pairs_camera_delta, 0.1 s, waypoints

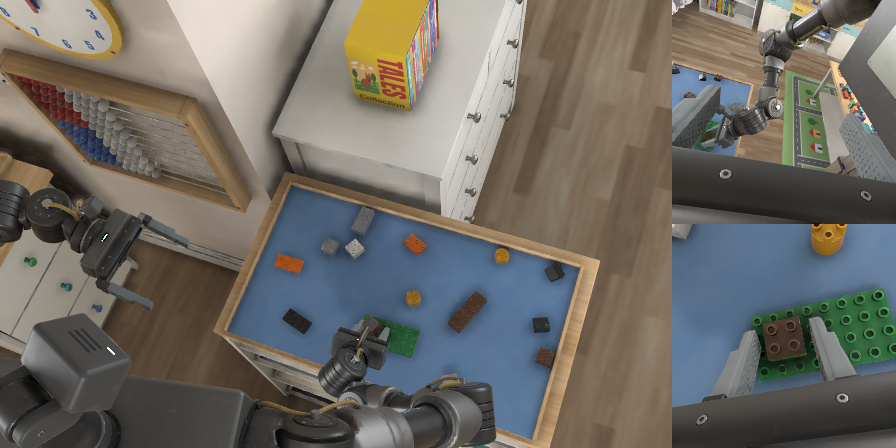R 82 233 1636, 33 -28 90, 93 26 -26, 46. L -281 78 1217, 90 44 -3, -41 81 -42, 110. Camera 1615, -15 -41 -90

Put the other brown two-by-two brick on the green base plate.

R: position x=-1 y=-2 z=-5 rotation rx=+0.1 ry=-0.1 rz=-0.6 | L: position x=+0 y=+0 z=+0 rotation rx=+0.1 ry=+0.0 rz=+0.0
